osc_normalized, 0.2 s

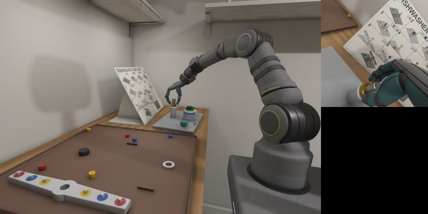R 435 -370 99, 0 0 -100, 100 0 0, 28, tips 12 18 105, 20 58 105, 6 58 106. Base. Camera 260 514 283, 26 -94 -23, -96 -27 3

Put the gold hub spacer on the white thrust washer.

[0.031, 0.179, 0.063, 0.000, -0.001, 0.099, -0.01, -0.003, -0.041, 0.000, 0.000, 0.045, 0.000, 0.000, 0.045, 0.000, 0.000, 0.000, 0.000]
